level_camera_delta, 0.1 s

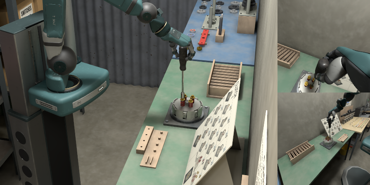R 157 750 1572, 15 94 32, 91 0 -41, 27, tips 14 24 124, 24 66 125, 6 67 125. Base. Camera 1041, -1 50 86, 100 2 0

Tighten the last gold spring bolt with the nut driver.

R498503499525527483485t501503500i500498500m500499500 B500500500
